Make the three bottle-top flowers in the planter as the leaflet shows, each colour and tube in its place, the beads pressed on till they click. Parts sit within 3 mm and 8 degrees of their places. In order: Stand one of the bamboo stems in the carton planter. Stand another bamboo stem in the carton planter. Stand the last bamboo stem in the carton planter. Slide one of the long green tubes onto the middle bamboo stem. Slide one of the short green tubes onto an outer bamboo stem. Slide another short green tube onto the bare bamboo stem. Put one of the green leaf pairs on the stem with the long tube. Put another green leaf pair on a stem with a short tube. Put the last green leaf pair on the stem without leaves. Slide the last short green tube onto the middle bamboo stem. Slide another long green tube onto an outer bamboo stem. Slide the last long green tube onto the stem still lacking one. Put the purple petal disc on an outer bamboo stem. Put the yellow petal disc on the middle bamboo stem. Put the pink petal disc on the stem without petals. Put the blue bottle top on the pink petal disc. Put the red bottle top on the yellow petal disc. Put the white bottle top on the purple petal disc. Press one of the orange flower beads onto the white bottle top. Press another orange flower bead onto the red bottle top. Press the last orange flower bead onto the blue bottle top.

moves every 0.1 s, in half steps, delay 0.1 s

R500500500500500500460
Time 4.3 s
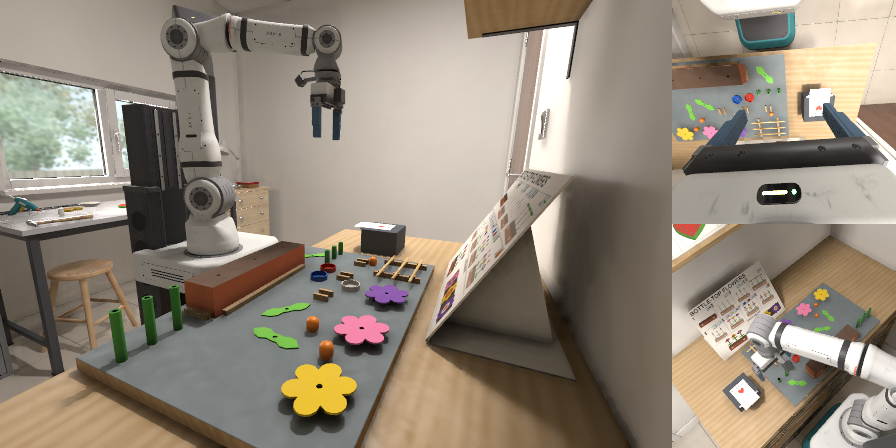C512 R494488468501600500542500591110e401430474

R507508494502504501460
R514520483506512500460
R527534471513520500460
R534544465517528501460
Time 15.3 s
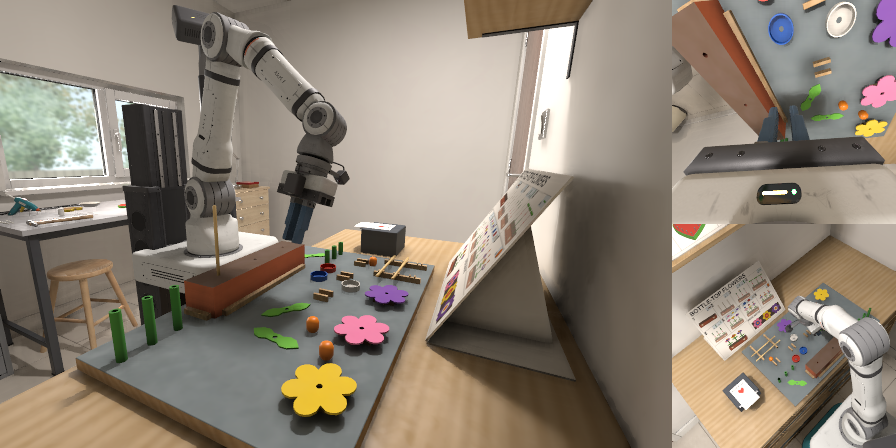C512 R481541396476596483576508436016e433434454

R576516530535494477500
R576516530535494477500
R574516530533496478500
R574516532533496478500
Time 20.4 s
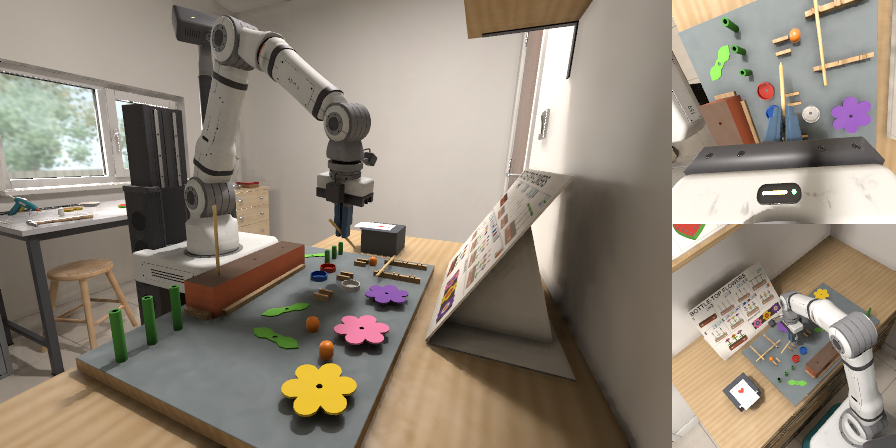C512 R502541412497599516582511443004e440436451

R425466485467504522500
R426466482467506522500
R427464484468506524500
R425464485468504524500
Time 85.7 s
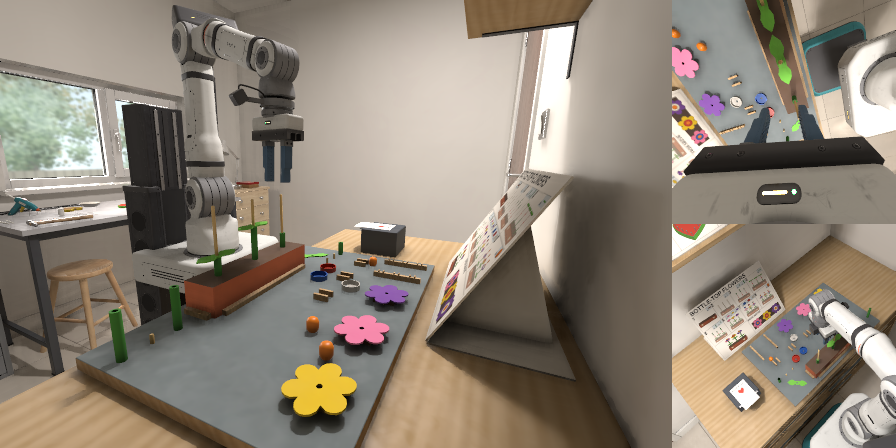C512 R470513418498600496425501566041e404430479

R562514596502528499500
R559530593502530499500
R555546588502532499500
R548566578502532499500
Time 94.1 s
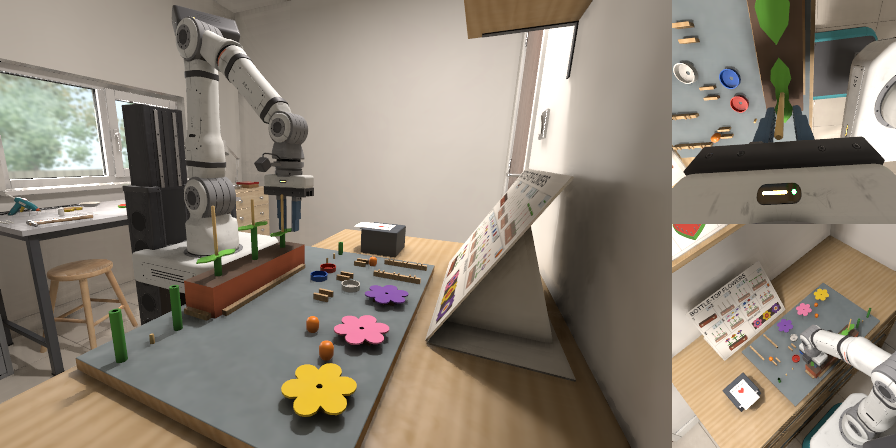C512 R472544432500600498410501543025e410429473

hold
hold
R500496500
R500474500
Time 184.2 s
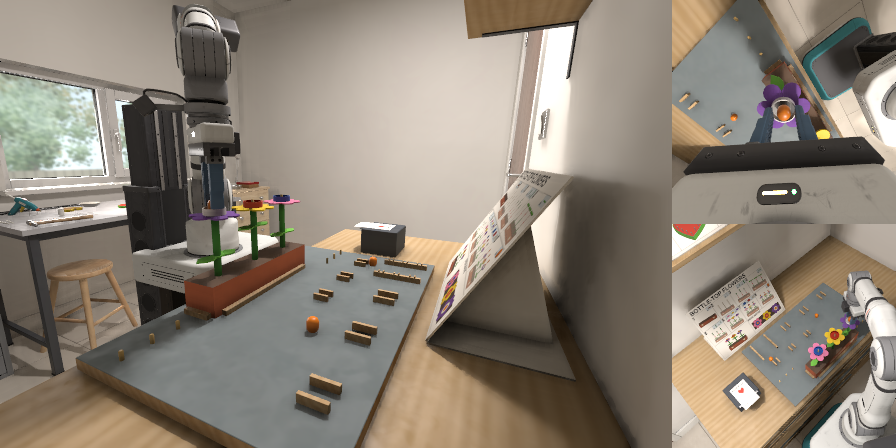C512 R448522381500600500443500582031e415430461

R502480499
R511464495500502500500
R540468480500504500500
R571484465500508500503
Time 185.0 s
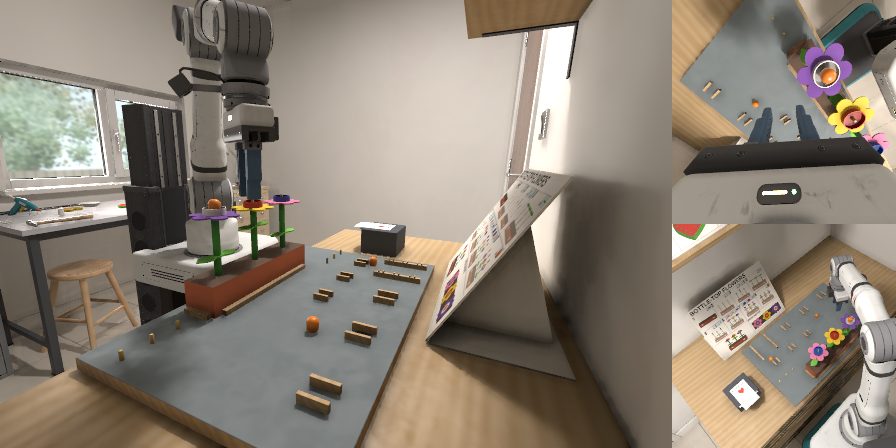C512 R468517371500600500450500586034e422433450

R587550456499514498500
R576566461499514498500
R562584469499514498500
R547594476499512498500
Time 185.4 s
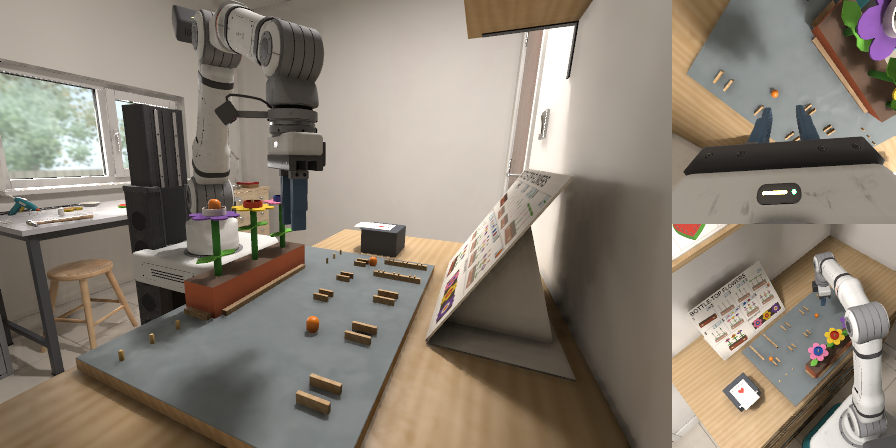C512 R486528362500600500458500591034e434440436

R529600485500512500500
R516598491500510500500
R505582496498508499500
R500560500498504499500
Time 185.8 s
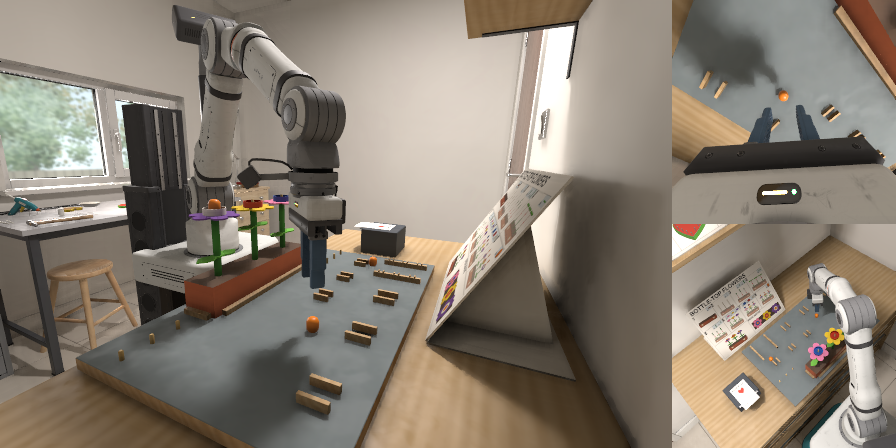C512 R491548359500600500466500594034e443447427

R500538500
R502520499
R500508500
hold
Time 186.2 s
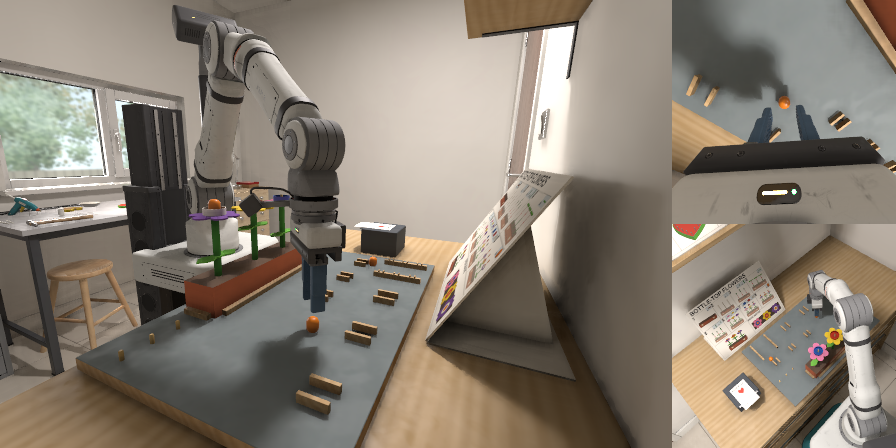C512 R492555359500600499467501594034e445449424

hold
hold
R500516500
R500532500
R500540500
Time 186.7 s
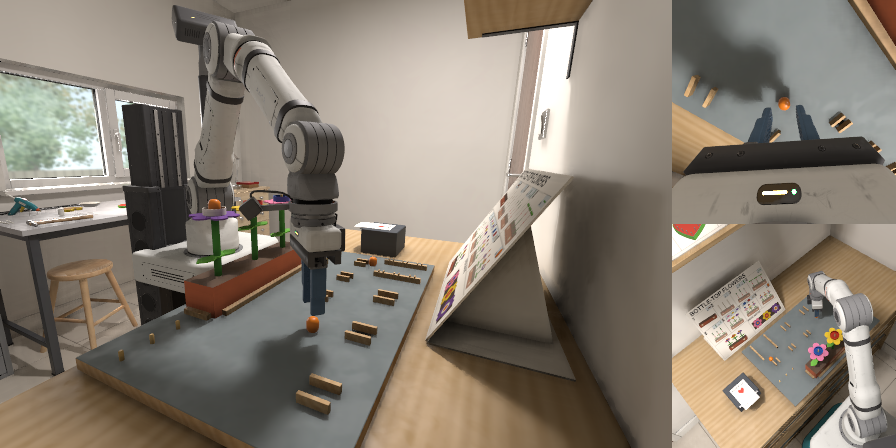C512 R491557359500600499467501594034e445450424

R500532500
R500522500
R500512500
hold
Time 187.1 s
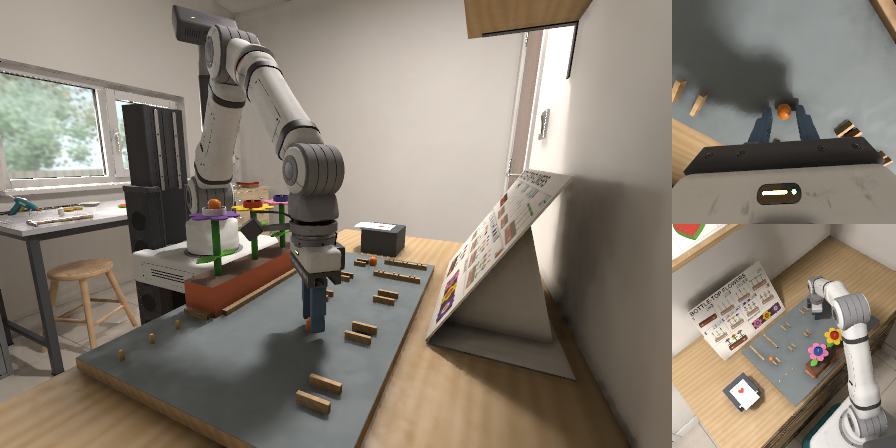C512 R492564359500600499467501594034e447452421

hold
R500500500500500500475
hold
hold
hold
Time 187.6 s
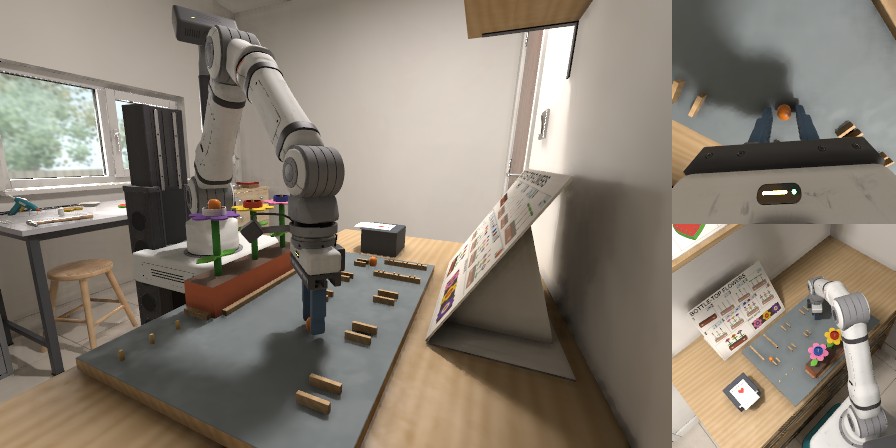C512 R492564359500600499467501594029e447452421

hold
hold
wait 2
R500476500
R500450500500502500500
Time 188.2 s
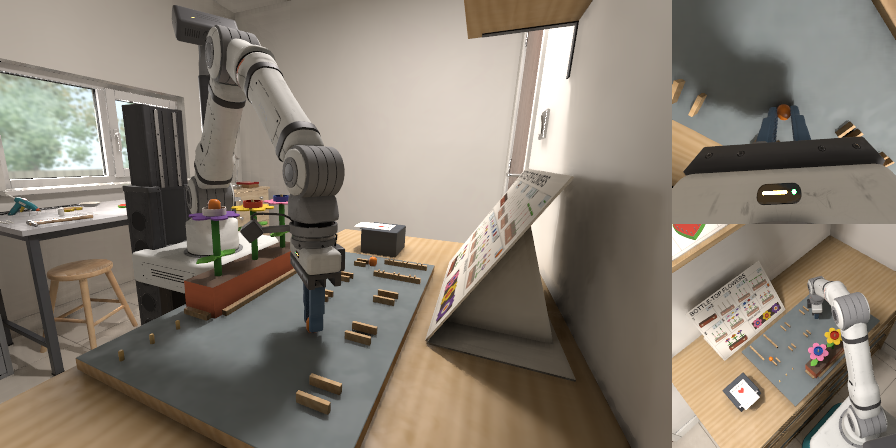C512 R492564359500600499467501594019e447452421

R497420503500506500500
R494406508500508500500
R488400516500510500500
R481402527500510500500
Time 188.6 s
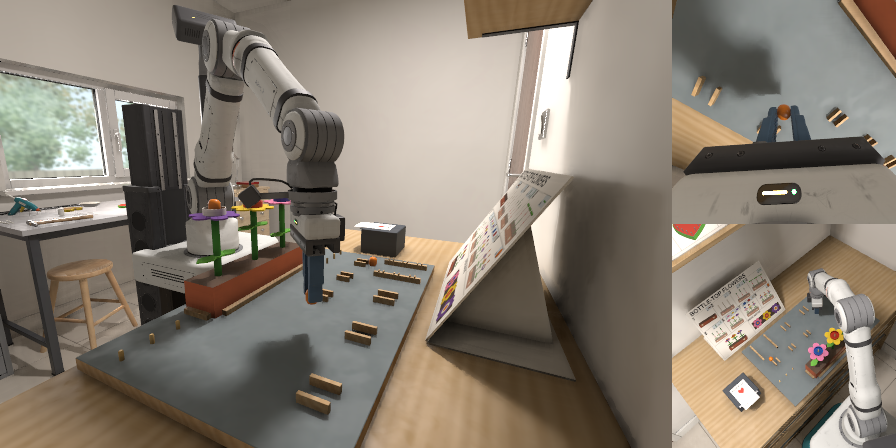C512 R491550360500600499470501595019e443447427

R471408538500510500500
R462414549502510499500
R455426559502512501500
R451438567501512502500
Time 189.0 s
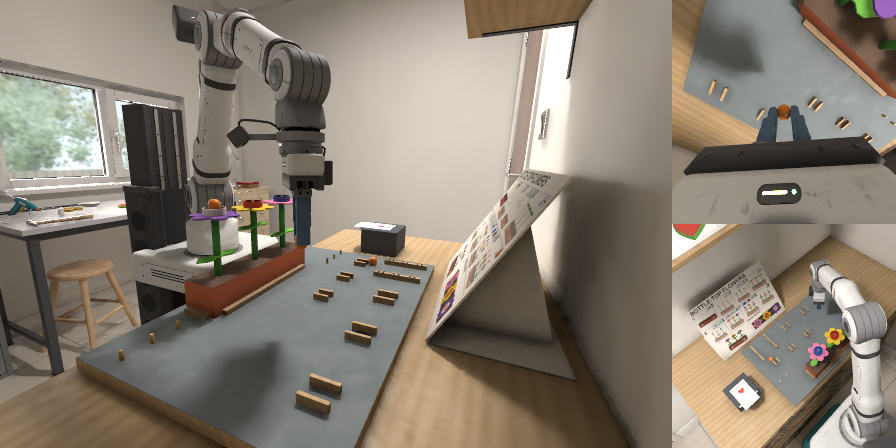C512 R485530367501600499477501597019e434439438

R447452574501510502500
R442460580502508499500
R438468581502508499500
R439474583500510500500
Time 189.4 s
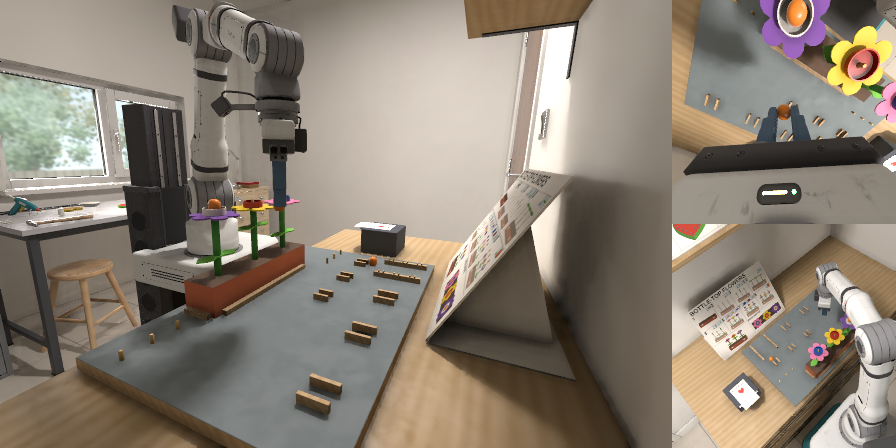C512 R474519382501600499484501599019e423432454

R442480580501510502500
R448486572501508502500
R460498554
R471508538502502501500
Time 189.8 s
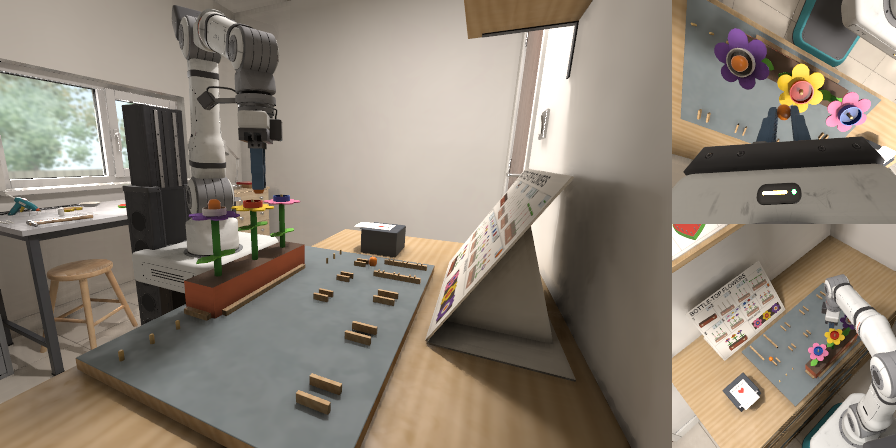C512 R462515398501600498491502600019e411429471

R487512519502502501500
R497510505
R500506500
hold
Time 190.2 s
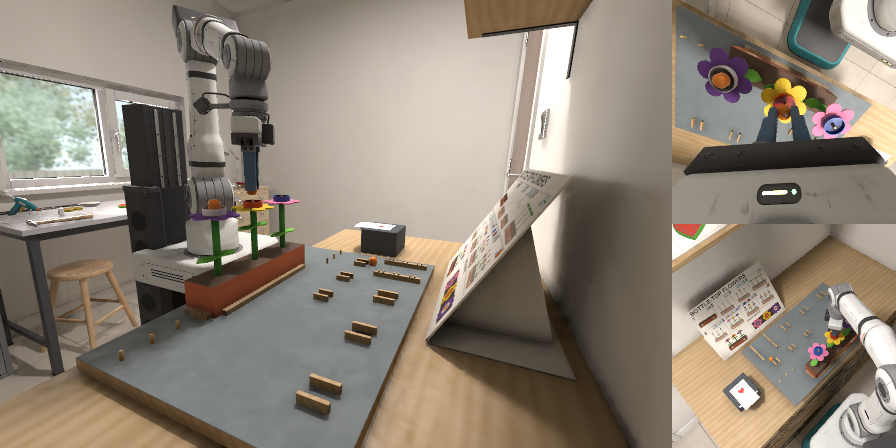C512 R458517403500600499492500600019e408429476

hold
hold
R500502500
R500506500
R500510500
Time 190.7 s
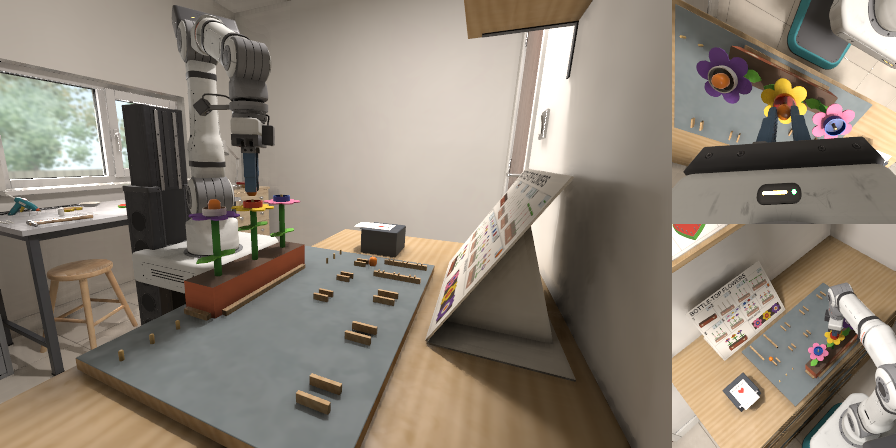C512 R458517403500600499492501600019e408429475

R500510500
R501510502
R501508502
R500510500
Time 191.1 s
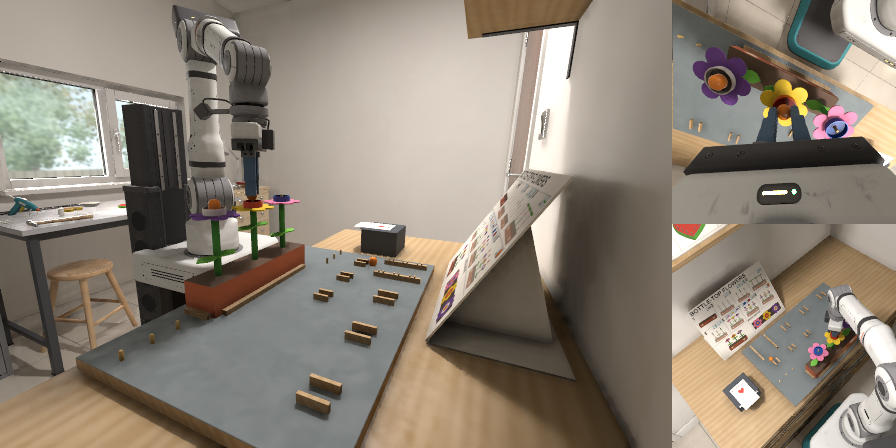C512 R458519403500600499492501600019e409429475

R500510500
R500512500
R500510500
R500508500
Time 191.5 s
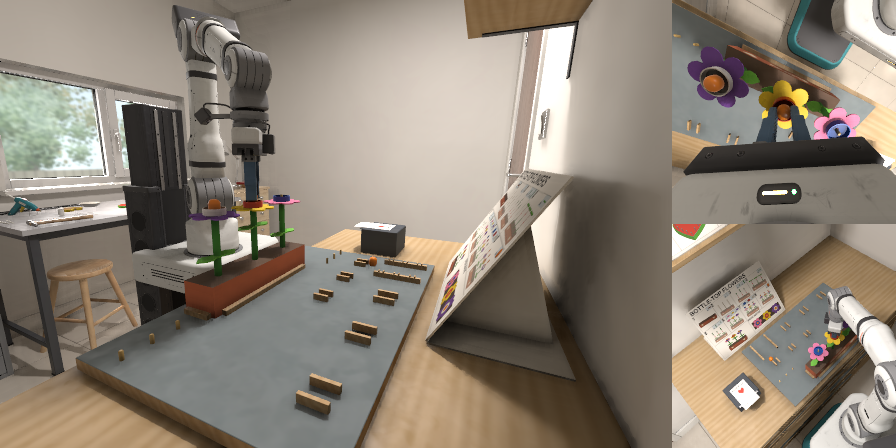C512 R458522403500600499492501600019e409429474

R500506500
hold
hold
R500502500
R500500500500500500512
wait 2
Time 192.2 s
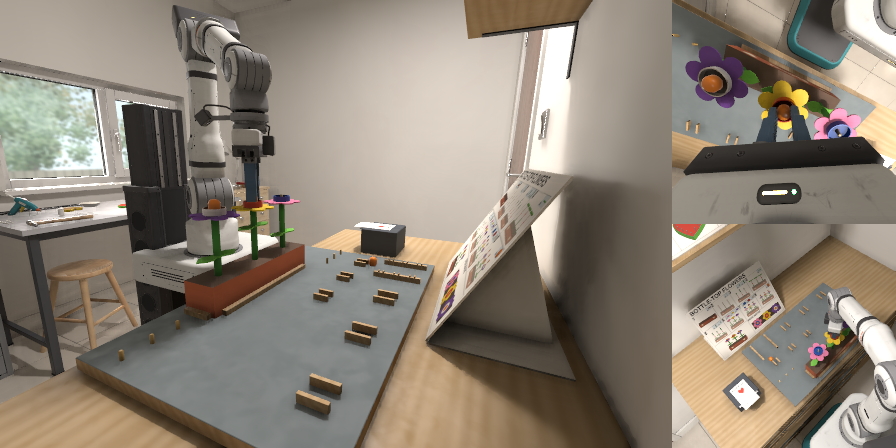C512 R459522403500600500492500600019e409429474

hold
R500496500
R502482501
R509468503
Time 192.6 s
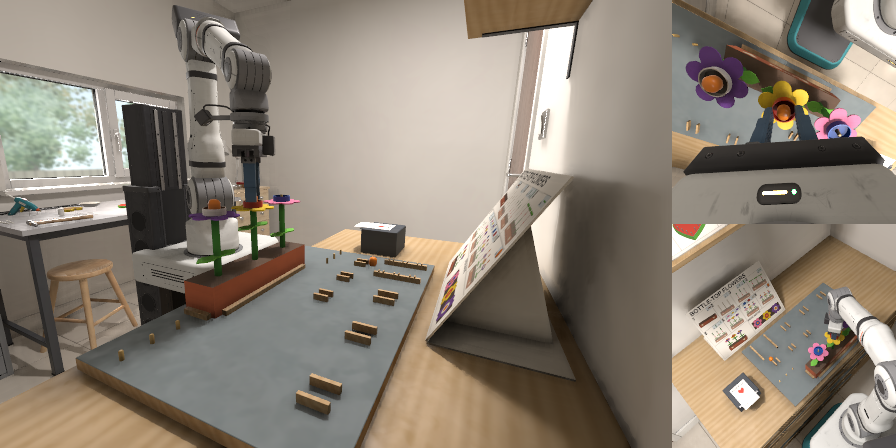C512 R459522403500600500492500600031e409429474

R536474516500504500500
R565492531500506500503
R587510541500508500500
R594518543500508500500
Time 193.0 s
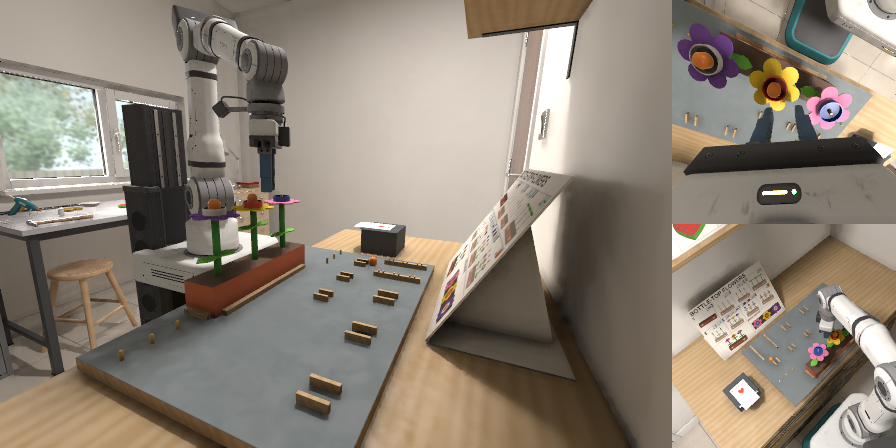C512 R468518408500600499495501600031e409429474

R597518545501508498500
R598518544501508498500
R597520545501508498500
R598522544500508500500
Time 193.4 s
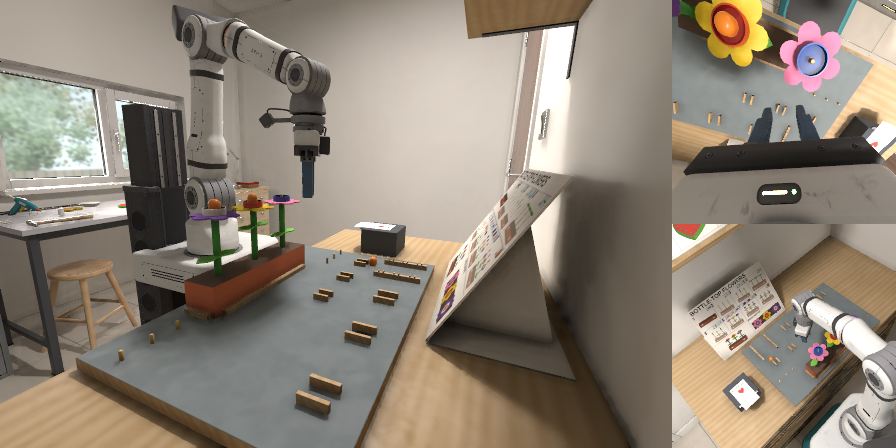C512 R488521417500600499501501600034e416430469

R597522546500510500500
R597522546501510498500
R594530543501508498500
R589542539501508498500
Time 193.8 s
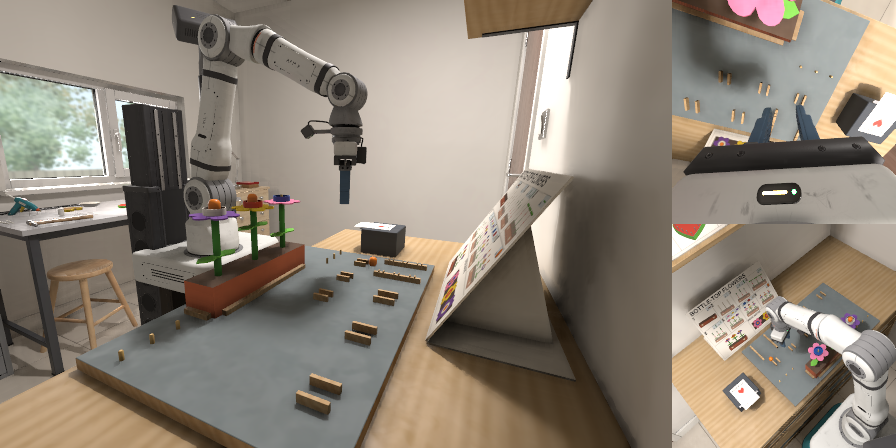C512 R508526426500600499508501600034e428431464

R579562535500510500500
R563576529499512498500
R541588519501510498500
R524588510501508498500
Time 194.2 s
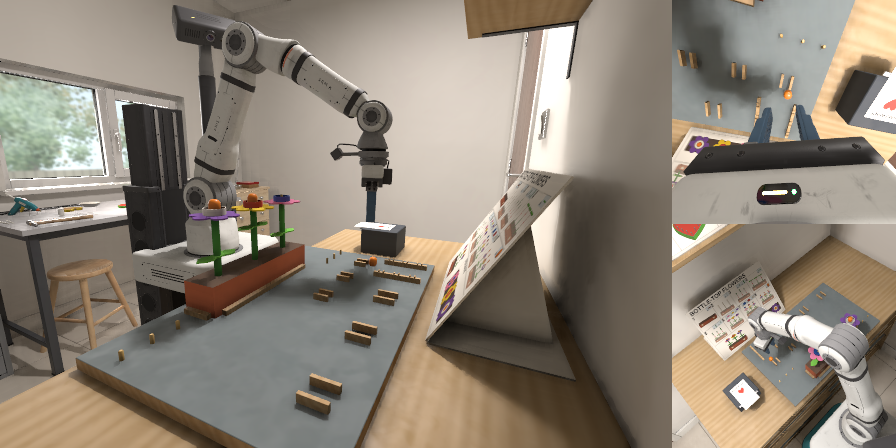C512 R523539433500600499515501599034e444436461

R509576503500506500500
R502558501500504500500
R500536500
R499520498
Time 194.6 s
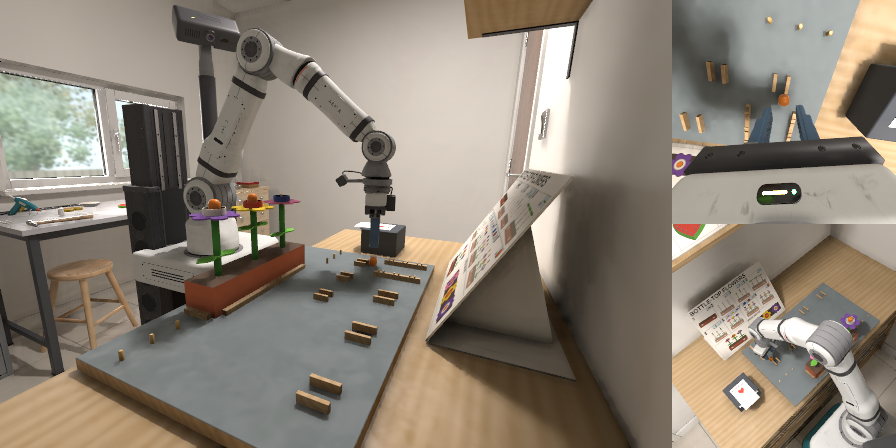C512 R525554434500600500518500598034e453440458

hold
hold
hold
R500516500
